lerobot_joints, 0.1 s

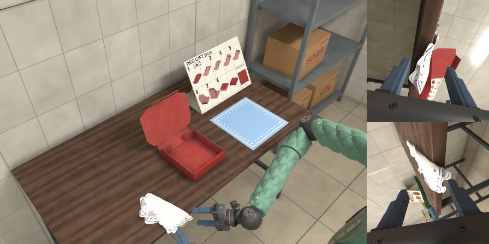R joints 60 31 -106 123 -25 -65 8, 608 104 35, 81 51 -29, -29 -8 -95, 63. L joints 47 58 -103 123 -61 -68 27, 611 205 -2, 97 -24 0, 0 0 100, 57. Torso joints 709. Base. Camera 128 654 1214, 53 -52 -68, -70 -71 0
{"right_j1.pos": 60.1, "right_j2.pos": 31.0, "right_j3.pos": -105.9, "right_j4.pos": 122.9, "right_j5.pos": -25.3, "right_j6.pos": -65.0, "right_j7.pos": 8.3, "right_grip.pos": 57, "left_j1.pos": 47.3, "left_j2.pos": 58.0, "left_j3.pos": -103.4, "left_j4.pos": 122.6, "left_j5.pos": -61.5, "left_j6.pos": -67.9, "left_j7.pos": 26.9, "left_grip.pos": 52, "t1.pos": 708.9, "forward.pos": 0.0, "left.pos": 0.0, "turn_left.pos": 0.0}

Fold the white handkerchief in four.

{"right_j1.pos": 57.1, "right_j2.pos": 31.1, "right_j3.pos": -106.7, "right_j4.pos": 120.7, "right_j5.pos": -37.0, "right_j6.pos": -65.0, "right_j7.pos": 11.6, "right_grip.pos": 57, "left_j1.pos": 47.3, "left_j2.pos": 58.0, "left_j3.pos": -103.4, "left_j4.pos": 122.6, "left_j5.pos": -61.5, "left_j6.pos": -67.9, "left_j7.pos": 26.9, "left_grip.pos": 52, "t1.pos": 708.7, "forward.pos": 0.0, "left.pos": 0.0, "turn_left.pos": 0.0}
